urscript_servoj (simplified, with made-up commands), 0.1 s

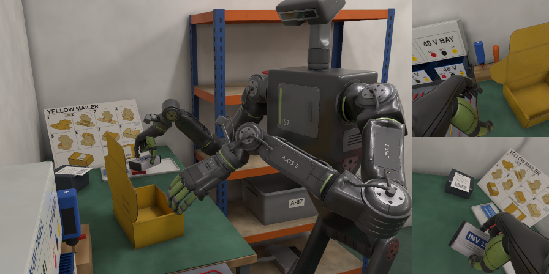R joints 7 31 22 121 5 -107 50, 395 -484 113, 12 5 -99, 42 -91 1, 34, tips 15 13 124, 15 80 125, 6 45 63, -10 42 56, -22 42 51. L joints 56 36 -58 118 39 -72 77, 490 27 172, 6 -47 -88, -100 3 -8, 63, tips 14 -8 124, 21 -86 125, 4 -86 125, -13 -87 121, -27 -89 109. Torso joints 457. Base. Camera 877 761 556, -50 -82 -27, -85 52 -3
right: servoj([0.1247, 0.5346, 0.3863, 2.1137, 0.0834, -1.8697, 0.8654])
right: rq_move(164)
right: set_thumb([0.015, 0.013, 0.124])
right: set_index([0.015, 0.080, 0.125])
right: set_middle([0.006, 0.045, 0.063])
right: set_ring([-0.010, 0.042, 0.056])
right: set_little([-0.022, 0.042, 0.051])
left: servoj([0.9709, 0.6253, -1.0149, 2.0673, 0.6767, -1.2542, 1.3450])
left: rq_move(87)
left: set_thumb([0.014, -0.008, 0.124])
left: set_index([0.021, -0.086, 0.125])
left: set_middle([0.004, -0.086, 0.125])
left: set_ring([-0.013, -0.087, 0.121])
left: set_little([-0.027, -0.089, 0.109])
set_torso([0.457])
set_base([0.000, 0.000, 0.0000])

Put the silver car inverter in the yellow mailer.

right: servoj([0.2121, 0.5232, 0.2762, 2.1042, 0.1190, -1.8720, 0.8246])
right: rq_move(205)
right: set_thumb([0.016, 0.035, 0.120])
right: set_index([0.017, 0.058, 0.121])
right: set_ring([-0.010, 0.042, 0.057])
right: set_little([-0.021, 0.042, 0.050])
left: set_thumb([0.015, -0.008, 0.124])
left: set_middle([0.004, -0.085, 0.125])
left: set_ring([-0.013, -0.086, 0.121])
left: set_little([-0.027, -0.088, 0.109])
set_base([0.000, 0.000, 0.0002])
